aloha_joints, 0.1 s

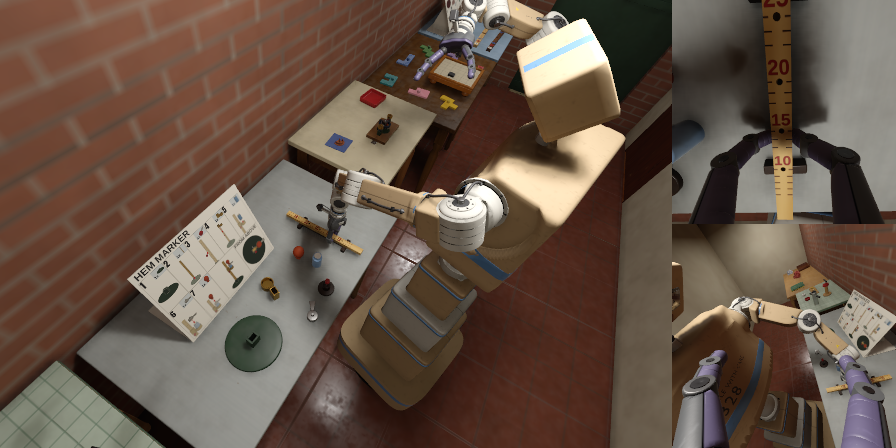R joints 120 42 -96 97 -16 63 -146, 325 -54 663, -35 85 -38, 89 17 -42, 126, tips 0 -74 146, 0 74 147. L joints 67 2 -127 45 -47 6 -110, 412 180 28, 0 0 -100, 28 -96 0, 14, tips 0 14 145, 0 -17 146. Torso joints 643. Base. Camera -55 797 1121, 37 -48 -79, -70 -71 11
[1.167, 0.032, -2.211, 0.794, -0.825, 0.108, -1.919, 0.11, 0.000, 0.014, 0.145, 0.000, -0.017, 0.146, 2.098, 0.729, -1.682, 1.689, -0.282, 1.103, -2.540, 1.00, 0.000, -0.074, 0.146, 0.000, 0.074, 0.147, 0.643, 0.000, 0.000, 0.000]

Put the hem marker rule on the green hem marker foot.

[1.213, 0.073, -2.183, 0.898, -0.854, 0.071, -1.894, 0.00, 0.000, -0.020, 0.123, 0.000, 0.033, 0.108, 2.098, 0.729, -1.682, 1.689, -0.282, 1.103, -2.541, 1.00, 0.000, -0.074, 0.146, 0.000, 0.074, 0.147, 0.643, 0.000, 0.000, -0.001]
